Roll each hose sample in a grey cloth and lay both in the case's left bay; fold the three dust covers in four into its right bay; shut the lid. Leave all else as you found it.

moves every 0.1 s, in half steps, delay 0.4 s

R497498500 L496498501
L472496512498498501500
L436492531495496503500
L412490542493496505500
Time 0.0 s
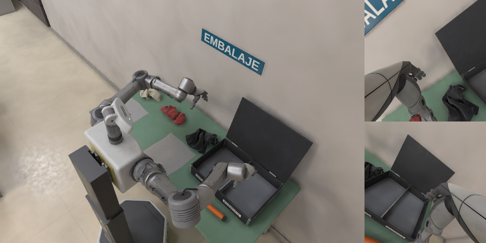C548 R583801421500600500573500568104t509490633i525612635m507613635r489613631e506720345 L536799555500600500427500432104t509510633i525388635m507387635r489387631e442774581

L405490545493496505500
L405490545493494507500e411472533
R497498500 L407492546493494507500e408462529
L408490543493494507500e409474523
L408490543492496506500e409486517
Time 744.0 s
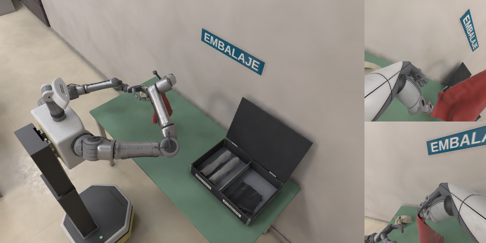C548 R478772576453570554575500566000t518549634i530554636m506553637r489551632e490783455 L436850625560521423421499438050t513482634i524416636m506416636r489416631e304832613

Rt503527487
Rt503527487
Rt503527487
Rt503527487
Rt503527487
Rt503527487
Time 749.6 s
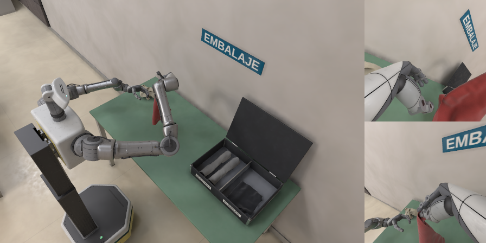C548 R475772575440570538553499585000t518549634i530554636m506554637r489551632e489783457 L436850625560521423421499438050t513482634i524416636m506416636r489416631e304832613

R493498497500476500500t503526487
R492498496500476500500t503526487
R492496499500478500500t503526487
R492498499500478500500t503526487
R492498499500478500500t503526487
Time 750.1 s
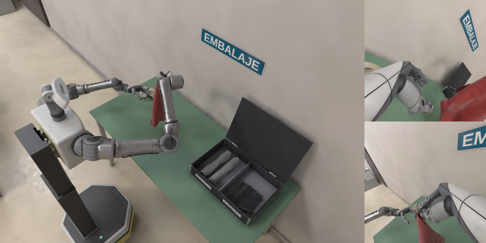C548 R473772575434571524534500594000t518549634i530554636m506554637r489551632e489783463 L436850625560521423421499438050t513482634i524416636m506416636r489416631e304832613

R490498497500478500500t503526487
R490498497500478500500t503526487
R492498499499476498500t503526487
R492498499499476498500t503526487
R490498497500478500500t503526487
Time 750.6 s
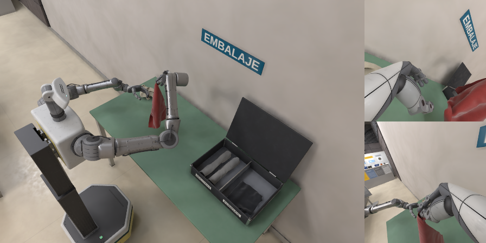C548 R471772574430571509513500599000t518550634i530554636m506554637r489551632e487782470 L436850625560521423421499438050t513482634i524416636m506416636r489416631e304832613

R490498497500478500500t503526487
R490496497500478500500t503526487
R490498497500478500500t503526487
R490498497500476500500t503526487
R490498497500476500500t503526487
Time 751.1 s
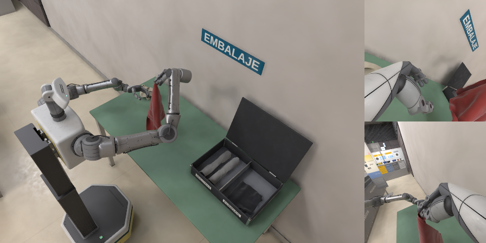C548 R469772574430571494491500600000t518550634i530554636m506554637r489551632e485780479 L436850625560521423421499438050t513482634i524416636m506416636r489416631e304832613

R492498499499478498500t503526487
R492498499499482498500t503526487
Rt503526487
Rt503526487
Rt503526487
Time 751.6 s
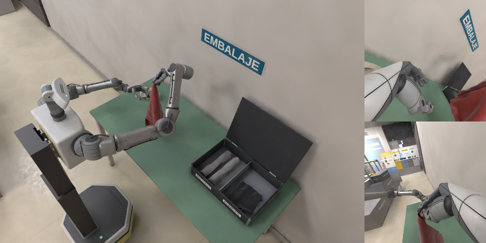C548 R467772573433571479470500595000t518550634i530554636m506554637r489551632e482777488 L436850625560521423421499438050t513482634i524416636m506416636r489416631e304832613

Rt503526487
R499498496t503526487
Rt503526487
R499496496t503526487
R500496493t503526487
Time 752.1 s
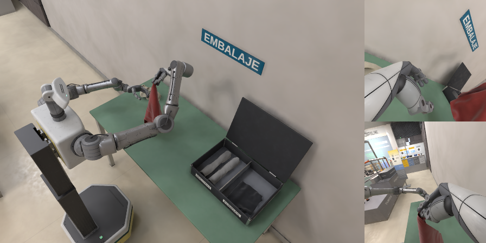C548 R466772573434571474464501593000t518550634i530554636m506554637r489551632e481776490 L436850625560521423421499438050t513482634i524416636m506416636r489416631e304832613

Rt503526487
Rt503526487
Rt503526487
Rt503526487
Rt503526487
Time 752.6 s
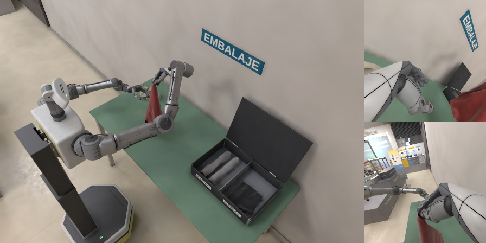C548 R466771573434571474465501593000t518550634i530554636m506554637r489551632e481776490 L436850625560521423421499438050t513482634i524416636m506416636r489416631e304832613

Rt503526487
Rt503526487
Rt503526487
Rt503526487
Rt503526487
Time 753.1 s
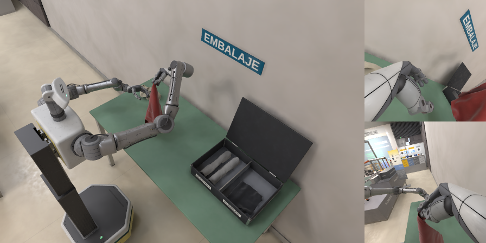C548 R466771573434571474465501594000t518550634i530554636m506554637r489551632e481776490 L436850625560521423421499438050t513482634i524416636m506416636r489416631e304832613

Rt503526487
Rt503526487
Rt503526487
Rt503526487
Rt503526487
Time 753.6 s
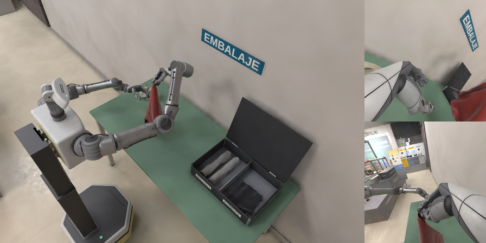C548 R466771573434571474465501594000t518550634i530554636m506554637r489551632e481776490 L436850625560521423421499438050t513482634i524416636m506416636r489416631e304832613

Rt503526487
Rt503526487
Rt503526487
Rt503526487
Rt503526487
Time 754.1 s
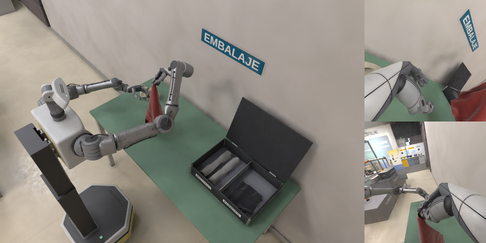C548 R466771573434571474465501594000t518550634i530554636m506554637r489551632e481776490 L436850625560521423421499438050t513482634i524416636m506416636r489416631e304832613

Rt503526487
Rt503526487
Rt503526487
Rt503526487
Rt503526487
Rt503526487 L506492491500504500500t501495500i500503500m500503500r500503500
Rt503526487 L527476476500512500500t501496500i500502500m500501500r500505500
Rt503526487 L548462464500520500500t501488498i500506499m500503499
Rt503526487 L556458458500522500500t500498500i500503500m500502500r500501500
Rt503526487 L558458457502522499500t500496499i500504499r500501500
Rt503526487 L555458456502524499500t499504501i501500500m500502500
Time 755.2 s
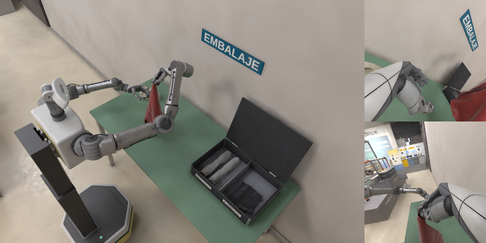C548 R466771573434571474465501594000t518550634i530554636m506554637r489551632e481776490 L437849624558521422420499440046t513480634i524417636m506418636r489417631e308832613

R498498497t503526487 L555456456500524500500e584474502
Rt503526487 L555456456500522500500i500499500e586470500
Rt503526487 L547462462500520500500t500501500
Rt503526487 L525478477
Rt503526487
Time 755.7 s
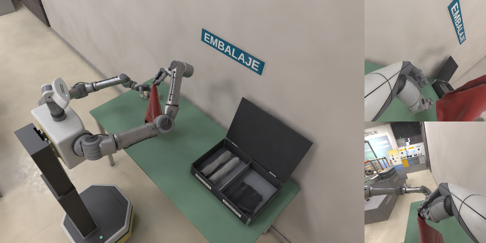C548 R466772573434571474465501593000t518550634i530554636m506554637r489551632e481776490 L452838612540521411409500459038t514475634i525422635m506420635r489421631e328827615

Rt503526487
Rt503526487
Rt503526487
Rt503526487
Rt503526487
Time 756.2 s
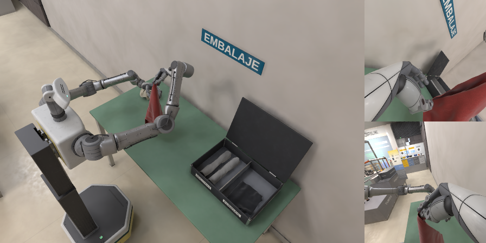C548 R467772573434571474465501593000t518550634i530554636m506554637r489551632e481776490 L460832606530521407405500469040t514477634i525421635m506421635r489421631e337824614

Rt503526487
Rt503526487
Rt503526487
Rt503526487
Rt503526487
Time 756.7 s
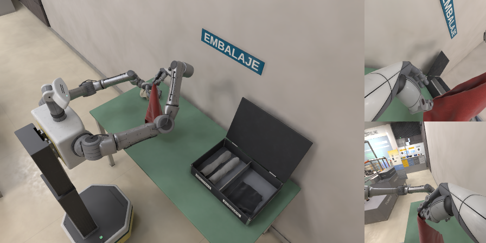C548 R467772573434571474465501594000t518550634i530554636m506554637r489551632e481776490 L460832606530521407405500469040t514477634i525421635m506421635r489421631e337824614

Rt503526487
Rt503526487
Rt503526487
Rt503526487
Rt503526487 L499496496t500498500i500501500m500501500r500502500
Rt503526487 L508480480502494499500t501495500i500504500m500505500r500505500
Rt503526487 L517460461502488499500r500505500
Rt503526487 L518452453500486500500t501496500i500504500m500505500r500504500
Rt503526487 L520450452500484500500i500501500m501500500
Rt503526487 L521450451500484500500t501490498i500505499m500502499
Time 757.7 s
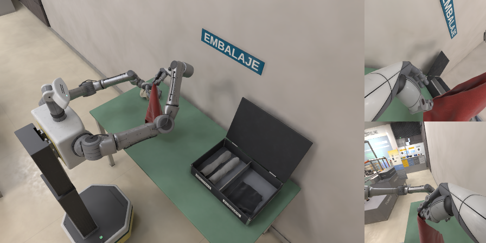C548 R466772573434571474465501594000t518550634i530554636m506554637r489551632e481776490 L460831605531521407405500469039t514477634i525422635m506422635r489422631e336824615

Rt503526487 L520452452500486500500t500499500i500502500m500501500e503448522
Rt503526487 L518472453499490498500t500495499i500503500m500502500e510460515
Rt503526487 L517492458t499504501i500499501m500500501
Rt503526487 L517502461
Rt503526487 L517502461
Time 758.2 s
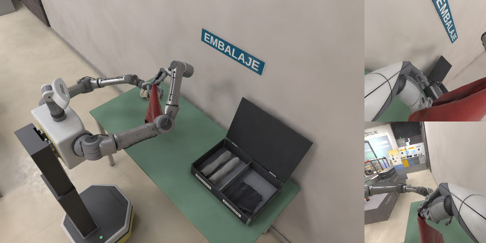C548 R466772573434571474465501593000t518550634i530554636m506554637r489551632e481776490 L467819593543521412410500456025t516468633i525428635m507427635r489427631e333814620

Rt503526487 L518502460
Rt503526487 L517500461t500501500
Rt503526487 L509500474
Rt503526487
Rt503526487
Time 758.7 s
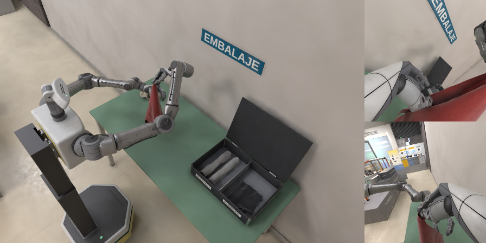C548 R467772573434571474465501593000t518550634i530554636m506554637r489551632e481776490 L472818583546521413412500453027t515471634i525427636m506427636r489427631e338811620

Rt503526487
Rt503526487
Rt503526487
Rt503526487
Rt503526487 L497498495
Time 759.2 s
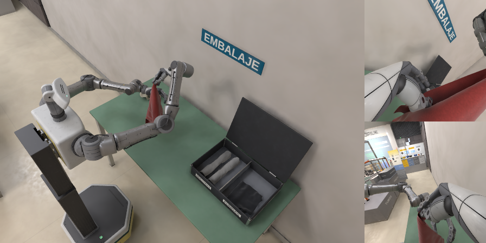C548 R466772573434571474465501594000t518550634i530554636m506554637r489551632e481776490 L474818579546520414412500453028t515471634i525427636m506427636r489427631e340813619

Rt503526487
Rt503526487
Rt503526487
Rt503526487
Rt503526487
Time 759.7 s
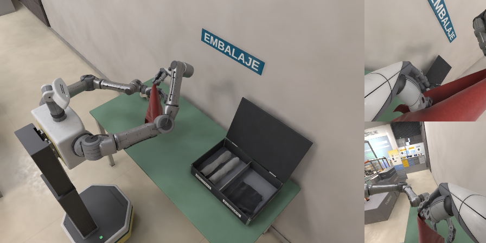C548 R467772573434571475465501594000t518550634i530554636m506554637r489551632e481776490 L474818579546520414412500453028t515471634i525427636m506427636r489427631e340813619

Rt503526487
Rt503526487
Rt503526487
Rt503526487
Rt503526487
Rt503526487
Rt503526487
Rt503526487
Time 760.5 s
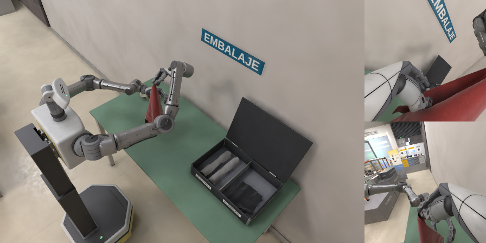C548 R466772573434571474465501594000t518550634i530554636m506554637r489551632e481776490 L474818579546520414412500453028t515471634i525427636m506427636r489427631e340813619

Rt503526487
Rt503526487
Rt503526487
Rt503526487
Rt503526487 L497502495t500498500i500502500m500502500r500502500
Rt503526487 L499516496t500495499i500503499m500502499r500506500
Rt503526487 L502528496t500498500i500502500m500502500r500502500
Rt503526487 L502534496
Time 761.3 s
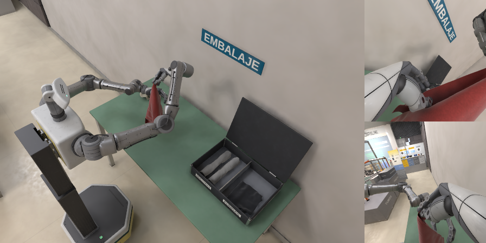C548 R466772573434571474465501594000t518550634i530554636m506554637r489551632e481776490 L474818579546520414412500453028t515471634i525427636m506427636r489427631e340813619

Rt503526487 L500536497501500502500m500501500r500499500
Rt503526487 L498534501t500497499i500502499r500503500
Rt503526487 L496530505t500499500i500501500m500501500r500501500
Rt503526487 L495530506
Rt503526487 L493532505r500498500
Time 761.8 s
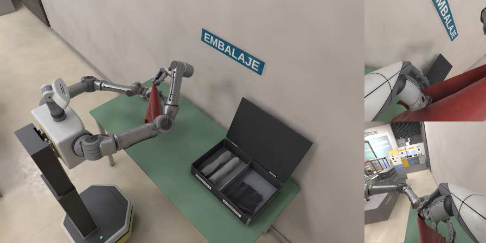C548 R467772573434571475465501594000t518550634i530554636m506554637r489551632e481776490 L475826579546521413412500453023t515469634i525430636m506429635r489429631e341816617

Rt503526487 L495532506r500499500
Rt503526487 L496528505
Rt503526487 L496514501
Rt503526487 L496502498
Rt503526487
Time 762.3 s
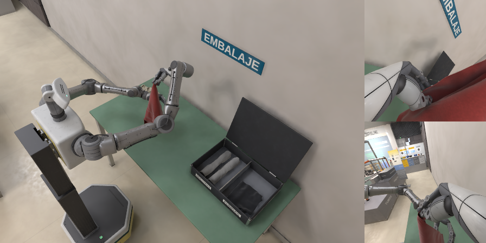C548 R466772573434571475465501594000t518550634i530554636m506554637r489551632e481776490 L474835582546521414412500453022t515468634i525431636m506430635r489430631e340822615

Rt503526487
Rt503526487
Rt503526487
Rt503526487
Rt503526487
